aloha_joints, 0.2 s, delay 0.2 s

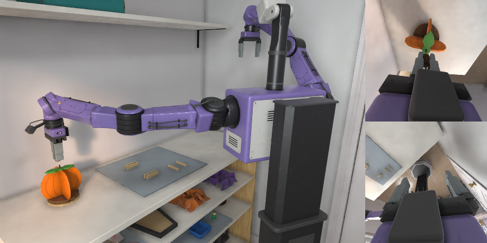R joints 147 0 13 33 57 -154 73, 539 -199 555, 0 0 -100, 0 -100 0, 94. L joints 116 92 72 48 -57 -117 -71, 304 792 184, -1 0 -100, -91 -41 1, 17. Torso joints 771. Base. Camera -780 662 599, 91 -32 -27, -34 -94 0
[2.022, 1.610, 1.258, 0.834, -0.995, -2.047, -1.245, 0.18, 2.574, -0.006, 0.235, 0.576, 0.997, -2.679, 1.277, 1.00, 0.771, 0.000, 0.000, 0.000]

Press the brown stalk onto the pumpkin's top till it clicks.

[2.019, 1.616, 1.255, 0.843, -0.996, -2.040, -1.245, 0.00, 2.574, -0.006, 0.235, 0.575, 0.997, -2.680, 1.277, 1.00, 0.771, 0.000, 0.000, 0.000]
